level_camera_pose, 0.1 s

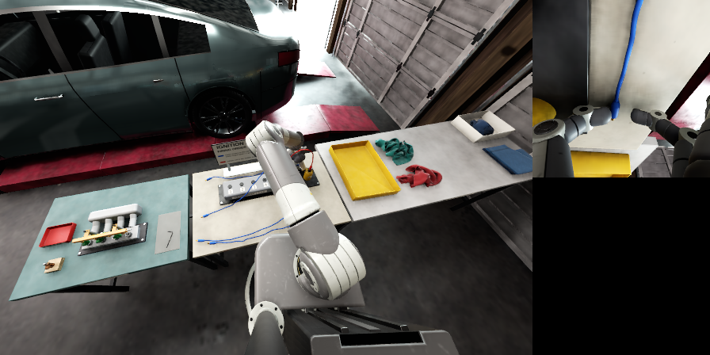R 219 944 714, 26 95 17, -38 -6 92, 27, tips 0 -26 157, 30 125 157, 0 24 160, -30 125 157. Base. Camera 1685, 0 84 54, 100 0 0
R555736428526595517462494592027t500500500i500500500m500500500r500500500 B500500500

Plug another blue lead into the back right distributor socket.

R553737431526595517462494592026t500501500
